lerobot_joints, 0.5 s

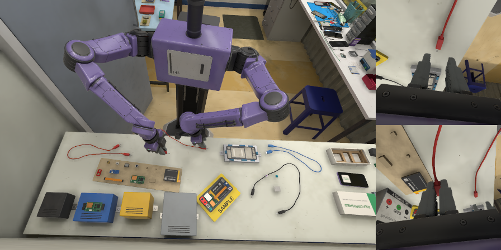R joints 114 30 51 108 -55 -50 -10, 464 -52 113, 3 30 -95, -100 9 0, 11. L joints 102 24 58 117 60 102 -25, 359 133 72, -6 40 -92, -99 -14 0, 30. Torso joints 786. Base. Camera 786 97 931, -51 -6 -86, -19 98 4
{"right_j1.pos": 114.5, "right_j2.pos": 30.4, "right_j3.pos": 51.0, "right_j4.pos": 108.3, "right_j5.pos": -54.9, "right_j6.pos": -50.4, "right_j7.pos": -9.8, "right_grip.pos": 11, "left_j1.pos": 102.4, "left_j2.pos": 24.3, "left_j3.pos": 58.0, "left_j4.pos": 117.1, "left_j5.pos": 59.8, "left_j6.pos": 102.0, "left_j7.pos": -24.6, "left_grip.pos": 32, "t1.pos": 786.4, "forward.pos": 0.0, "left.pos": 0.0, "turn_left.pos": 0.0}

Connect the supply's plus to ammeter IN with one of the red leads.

{"right_j1.pos": 114.5, "right_j2.pos": 30.3, "right_j3.pos": 51.1, "right_j4.pos": 108.2, "right_j5.pos": -54.9, "right_j6.pos": -50.4, "right_j7.pos": -9.8, "right_grip.pos": 0, "left_j1.pos": 98.8, "left_j2.pos": 22.8, "left_j3.pos": 55.9, "left_j4.pos": 115.0, "left_j5.pos": 57.1, "left_j6.pos": 98.9, "left_j7.pos": -23.7, "left_grip.pos": 32, "t1.pos": 786.4, "forward.pos": 0.0, "left.pos": 0.0, "turn_left.pos": 0.0}
